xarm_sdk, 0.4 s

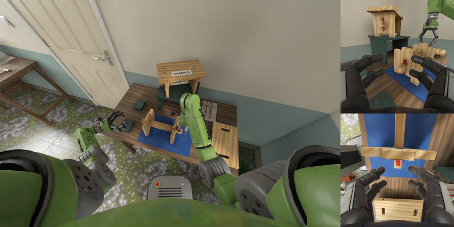R 443 -87 166, 0 4 -100, 97 -24 -1, 50, tips 18 -34 146, 18 32 147, -18 35 147, -18 -34 147. L 506 302 174, 42 -91 0, -91 -42 0, 56, tips 18 36 136, 18 -36 136, -18 -36 136, -18 36 136. Base. Camera 104 1 833, 55 -1 -83, -1 -100 0
right.set_servo_cartesian([443.1, -87.5, 166.4, -179.5, -2.0, 76.2])
right.set_gripper_position(339)
right.move_thumb(18.1, -33.9, 146.5)
right.move_index(18.4, 32.4, 146.8)
right.move_middle(-18.4, 34.6, 147.0)
right.move_ring(-18.4, -34.3, 147.0)
left.set_servo_cartesian([506.3, 302.4, 173.9, 39.1, -89.8, 76.0])
left.set_gripper_position(375)
left.move_thumb(18.0, 35.8, 135.6)
left.move_index(18.4, -35.8, 136.0)
left.move_middle(-18.4, -35.9, 135.9)
left.move_ring(-18.4, 35.7, 136.1)
base.move(0.0, 0.0, 0.0)

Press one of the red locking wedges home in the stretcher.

right.set_servo_cartesian([445.2, -83.4, 168.8, -179.8, -2.6, 72.2])
right.set_gripper_position(240)
right.move_thumb(18.1, -25.8, 146.5)
right.move_index(18.4, 24.6, 146.8)
right.move_middle(-18.4, 25.8, 147.1)
right.move_ring(-18.4, -25.4, 147.0)
left.set_servo_cartesian([506.2, 302.3, 174.1, 34.0, -89.8, 81.1])
left.set_gripper_position(377)
left.move_thumb(18.5, 35.3, 135.7)
left.move_index(18.4, -36.3, 136.4)
left.move_middle(-18.4, -36.2, 135.9)
left.move_ring(-18.4, 35.6, 136.3)
base.move(-0.1, 0.0, 0.0)
